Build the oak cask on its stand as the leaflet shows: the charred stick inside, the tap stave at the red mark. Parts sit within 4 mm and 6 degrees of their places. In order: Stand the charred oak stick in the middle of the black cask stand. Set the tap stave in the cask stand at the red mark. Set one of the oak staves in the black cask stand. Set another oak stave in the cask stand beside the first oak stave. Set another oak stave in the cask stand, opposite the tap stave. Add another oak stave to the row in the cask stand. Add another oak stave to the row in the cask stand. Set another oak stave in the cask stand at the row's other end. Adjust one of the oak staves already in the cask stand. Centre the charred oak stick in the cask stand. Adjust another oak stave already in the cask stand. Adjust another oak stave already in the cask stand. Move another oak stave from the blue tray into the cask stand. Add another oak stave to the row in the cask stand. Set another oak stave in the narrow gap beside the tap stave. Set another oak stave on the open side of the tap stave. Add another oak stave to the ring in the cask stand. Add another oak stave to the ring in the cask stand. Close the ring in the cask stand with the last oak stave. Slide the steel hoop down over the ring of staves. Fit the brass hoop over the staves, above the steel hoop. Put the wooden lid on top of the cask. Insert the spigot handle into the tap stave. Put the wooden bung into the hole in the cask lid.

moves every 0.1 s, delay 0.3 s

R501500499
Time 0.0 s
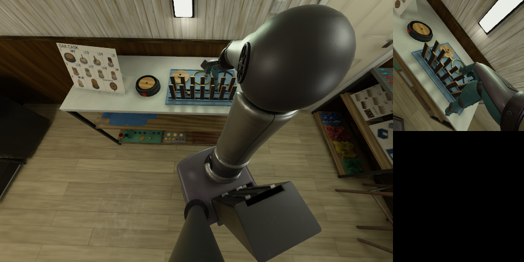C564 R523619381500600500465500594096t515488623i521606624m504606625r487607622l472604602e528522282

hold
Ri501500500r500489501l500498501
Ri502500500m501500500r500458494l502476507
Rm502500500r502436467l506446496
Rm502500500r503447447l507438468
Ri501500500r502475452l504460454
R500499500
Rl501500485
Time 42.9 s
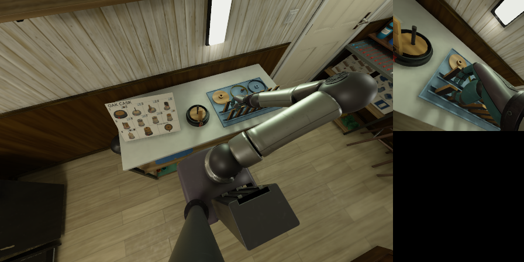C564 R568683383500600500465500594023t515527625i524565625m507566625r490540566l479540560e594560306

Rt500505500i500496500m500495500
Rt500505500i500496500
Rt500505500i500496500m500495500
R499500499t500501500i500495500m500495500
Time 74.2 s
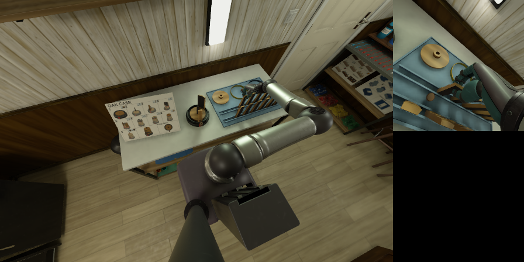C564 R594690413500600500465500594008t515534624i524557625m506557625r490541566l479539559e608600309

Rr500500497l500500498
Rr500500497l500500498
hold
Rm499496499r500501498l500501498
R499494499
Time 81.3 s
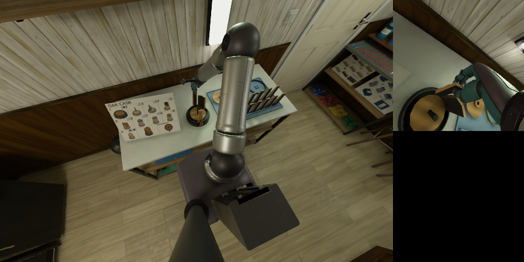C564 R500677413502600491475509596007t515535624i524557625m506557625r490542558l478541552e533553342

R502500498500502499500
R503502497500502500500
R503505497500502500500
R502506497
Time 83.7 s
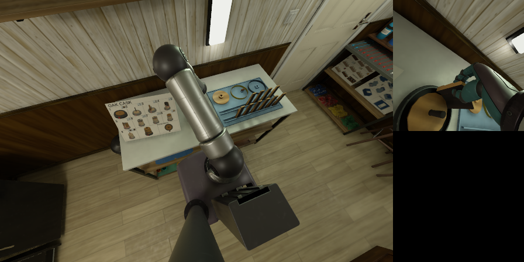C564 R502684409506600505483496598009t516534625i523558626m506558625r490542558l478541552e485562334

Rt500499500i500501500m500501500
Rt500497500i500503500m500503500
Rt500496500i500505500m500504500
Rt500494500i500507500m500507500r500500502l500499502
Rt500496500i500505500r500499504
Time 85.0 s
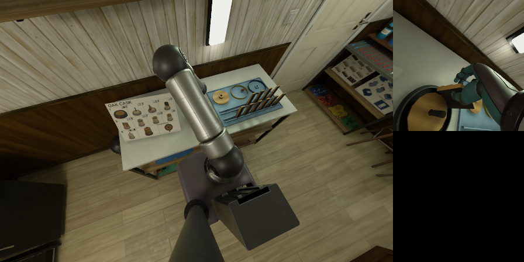C564 R502685409506600505483496598023t516528625i523566625m507566626r490541563l478539558e484562334

R501497499
R501489499r500499501
R501477499
R501463499
R507455500
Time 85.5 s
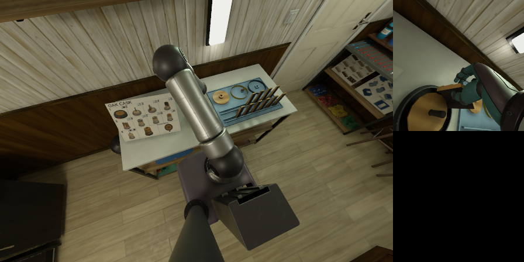C564 R502685409506600505483496598023t516528625i523566625m507566626r490541565l478539560e485562334

R526462501500499500500
R546475503499498501500e553476503
R561490505499497501500e553489513
R567498506499497501500e552497517
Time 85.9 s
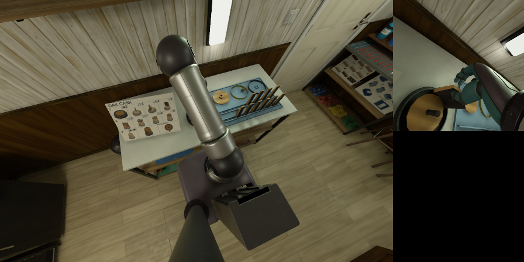C564 R503675409506600505483496598023t516528625i523566625m507566626r490540566l478539560e492553330

R570502505499497501500e548503519
R571503505499497502500e544507519
R571504504499497502500
R571504505499496501500
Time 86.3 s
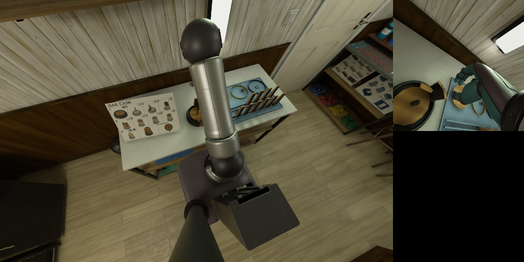C564 R520669411505600505480496598023t516528625i523566625m507566626r490540566l478539560e508547333

R571504505499496501500
R570504505499497501500
R571504504499497501500
R570504504499497501500
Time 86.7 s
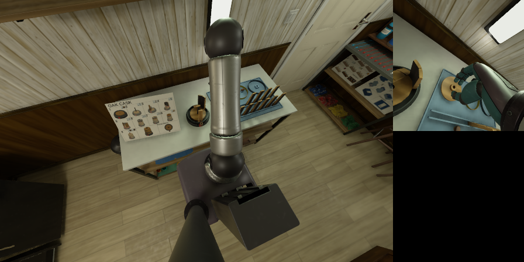C564 R543670413504600504476497597023t516528625i523566625m507566626r490540566l478539560e523550339

R570504505499497501500
R570504505499497501500
R570504505499497501500
R570504504499497501500
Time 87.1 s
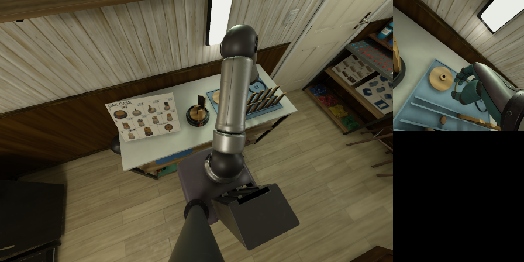C564 R567672415502600502472498596023t516528625i523566625m507566626r490540566l478539560e535556344

R568504504499497501500
R563505504499497501500
R551511503
R537516502500498500500
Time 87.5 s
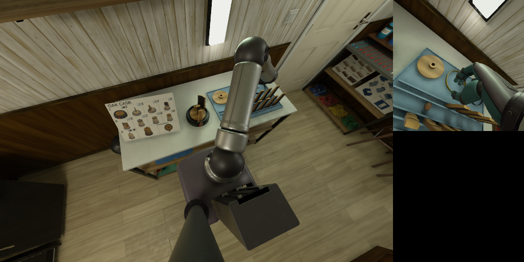C564 R590673417501600501469499595023t516528625i523566625m507566626r490540566l478539560e548567349

R520518500
R509515500
R502509499
R500504499
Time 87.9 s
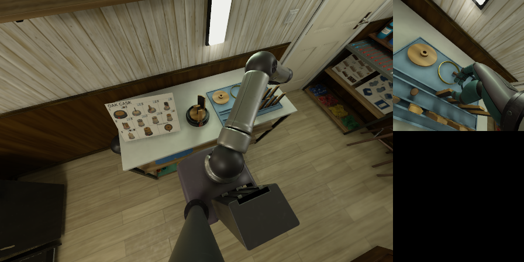C564 R609677418500600499466501594023t516528625i523566625m507566626r490540566l478539560e560579351

hold
hold
hold
hold
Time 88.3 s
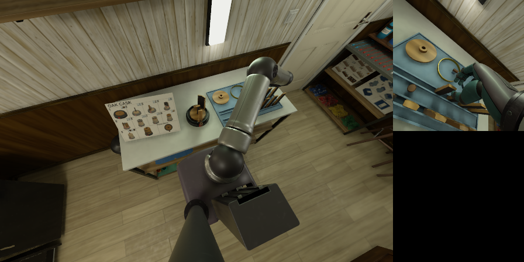C564 R611681419500600500465500594023t516528625i523566625m507566626r490540566l478539560e563583351

hold
hold
R498499498
hold
hold
R499498499
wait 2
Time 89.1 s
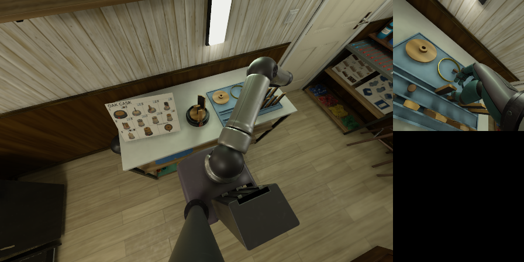C564 R611681418500600500465500594023t516528625i523566625m507566626r490540566l478539560e563583351

R499504500
R499510502500499500500
R499517502
R499520500t499506500i500495500m500494500
R499518499
R499514498t500506500i500495500m500494500
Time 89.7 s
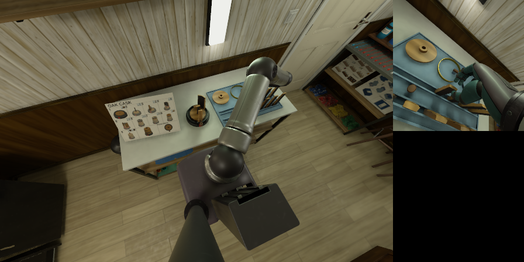C564 R611682419500600500465500594023t516528625i523566625m507566626r490540566l478539560e563584351

R500508499t500506500i500494500m500494500
Rt500506500i500495500m500494500
Rt500506500i500494500m500494500
Rt500504499i500498500m500498499
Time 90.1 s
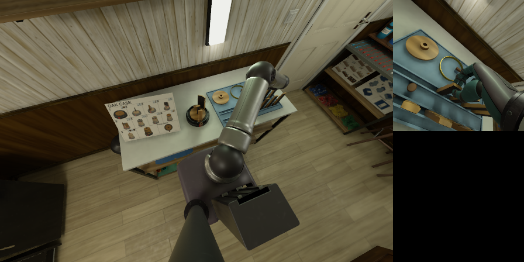C564 R611689419500600500465500594012t515533625i523561626m507560626r490540566l478539560e564588352

Rt501509497i500497499m499497498r500500499l501500499
Rt501511496i499497498m499496497r500500497l501500497
Rt501510496
Rt501509497r500500497
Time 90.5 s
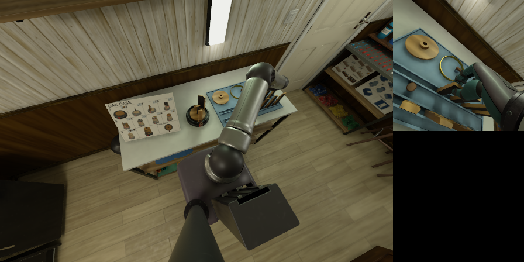C564 R611690419500600500465500594007t515535626i524557626m507557627r490540566l478539560e565589352

Rr500500497l501500497
hold
Rr500500497
Rl500501498
